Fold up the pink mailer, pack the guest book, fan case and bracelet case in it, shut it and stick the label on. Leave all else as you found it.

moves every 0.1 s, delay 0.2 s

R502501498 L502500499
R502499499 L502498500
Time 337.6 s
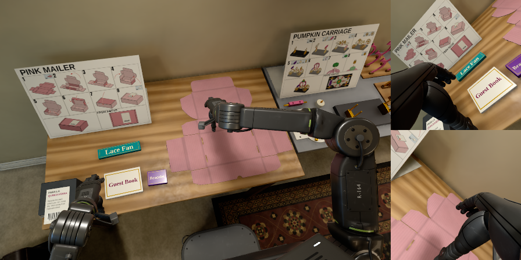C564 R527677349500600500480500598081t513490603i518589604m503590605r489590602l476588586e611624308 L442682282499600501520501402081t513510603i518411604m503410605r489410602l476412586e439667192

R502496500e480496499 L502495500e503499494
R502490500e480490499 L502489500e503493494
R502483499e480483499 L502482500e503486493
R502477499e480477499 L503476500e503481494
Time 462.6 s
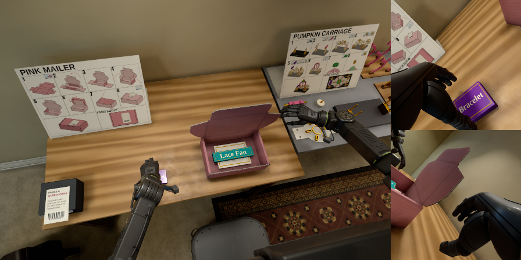C564 R608702362437576519428435523048t513509605i518570605m503570605r489570602l477571592e669656286 L478715306500600500515500401077t512506605i518416605m503416605r489416602l477417588e469652213

L502514500500501500500
L501528500
L501534500500502500500
L501531499
L501521498
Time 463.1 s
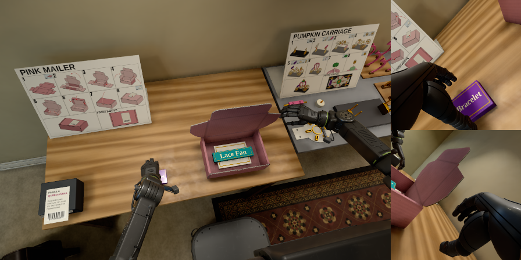C564 R608702362437576519428435523048t513509605i518570605m503570605r489570602l477571592e669656286 L478718307500600500515500401077t512506605i518416605m503416605r489416602l477417588e470653213

hold
hold
Lt500498500i500503500m500503500r500503500l500503501
Lt500496500i500505500m500505500r500505500l500505502
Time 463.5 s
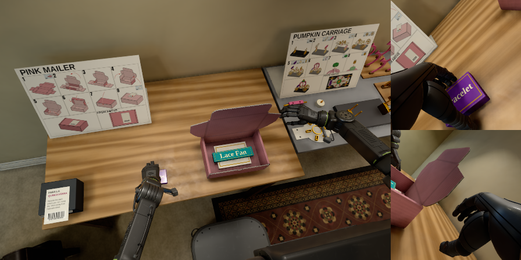C564 R608702362437576519428435523048t513509605i518570605m503570605r489570602l477571592e669656286 L478726306500600500514500401077t512506605i518416605m503416605r489416602l477417588e472656214

Lt500496500i500505500r500505500l500505502
Lt500496500i500505500m500505500r500505500l499506501
Lt500496500i500505500m500505500r500505500l499505501
Li500505500m500505500r500505500l499503500
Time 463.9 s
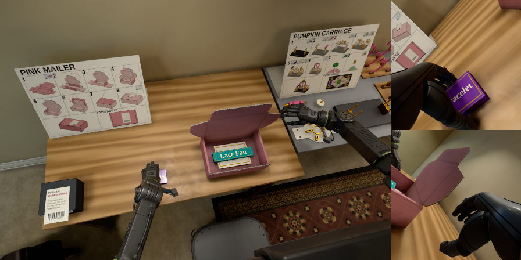C564 R608702362437576519428435523048t513509605i518570605m503570605r489570602l477571592e669656286 L478726306500600500514500401069t513502605i518421605m503420605r489420602l478424591e472656214

Lt500497500i500505500m500505500r500505500l499500499
Lt500497500i500505500m500505500r500505500l499498498
Lt500497500i500505500m500505500r500505500
Lt500497500i500505500m500505500r500505500
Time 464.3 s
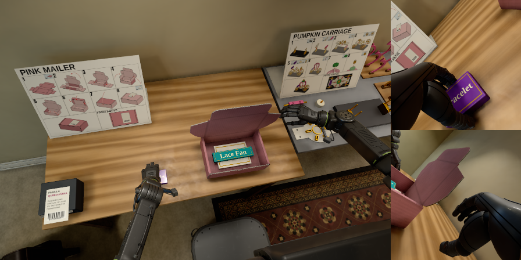C564 R608702362437576519428435523048t513509605i518570605m503570605r489570602l477571592e669656286 L478726306500600500514500401060t513498605i518426605m503425605r489426602l478431593e472656214

Lt500501500i500501500m500505500r500505500l500503499
Li500499500m500505500r500505500l500506500
Li500499500m500505500r501500500l500506500
Lt500494500i500503500m501500500r500501500l500502500
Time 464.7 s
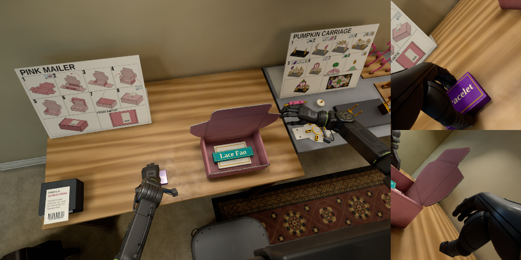C564 R608702362437576519428435523048t513509605i518570605m503570605r489570602l477571592e669656286 L478726306500600500514500401053t513497605i518431605m503431605r489432602l477430591e472656214

Lt500482499i500509499m500502499r500502500
Lt501472497i500514498m500505498r500503499
Lt501472496i500514498m500507498r500504499
Lt501471495i499516497m500510498l500502500
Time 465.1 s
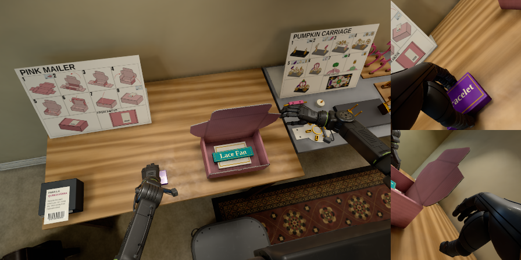C564 R608702362437576519428435523048t513509605i518570605m503570605r489570602l477571592e669656286 L478726306500600500514500401052t513497605i518432605m503433605r490433602l477435591e472656214

Ll500504500
hold
Lt500472496r501504500
hold
